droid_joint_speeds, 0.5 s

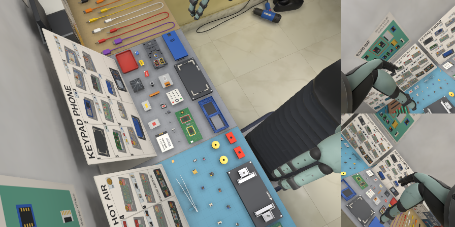R joints 38 131 -36 128 117 -47 43, 358 -389 369, 0 0 -100, 100 0 0, 81, tips 13 -10 103, 18 89 104, 3 90 105. L joints 126 38 -87 90 120 -94 108, 468 -23 463, 0 -1 -100, -100 0 0, 81, tips 13 10 103, 18 -89 104, 3 -90 105. Torso joints 355. Base. Camera 659 -75 799, -17 -30 -94, -86 52 -1

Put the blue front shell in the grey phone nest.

[-0.03, 0.00, 0.08, 0.04, -0.02, -0.04, 0.09, 0.00, 0.000, 0.000, 0.000, 0.000, 0.000, 0.000, 0.000, 0.000, 0.000, -0.01, 0.07, 0.01, 0.06, -0.01, 0.01, 0.00, 0.00, 0.000, 0.000, 0.000, 0.000, 0.000, 0.000, 0.000, 0.000, 0.000, 0.000, 0.063, -0.242, 0.337]
